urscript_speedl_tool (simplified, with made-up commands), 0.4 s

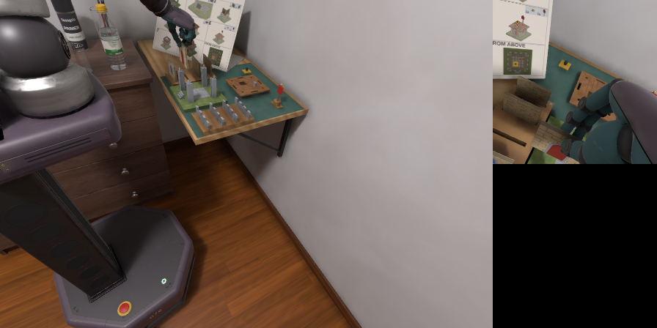R -192 320 851, -9 97 24, 88 -4 48, 2, tips 15 39 125, 24 56 125, 6 56 126, -10 41 58, -21 40 53. Base. Camera 1293, 6 73 68, 100 -9 0

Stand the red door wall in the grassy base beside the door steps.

speedl(in_tool([-0.086, -0.027, -0.006, -0.03, 0.00, 0.00]), a=5)
rq_move(255)
set_thumb([0.000, 0.000, 0.000])
set_index([0.000, 0.000, 0.000])
set_middle([0.000, 0.000, 0.000])
set_ring([0.000, 0.000, 0.000])
set_little([0.000, 0.000, 0.000])
set_base([0.000, 0.000, 0.000])
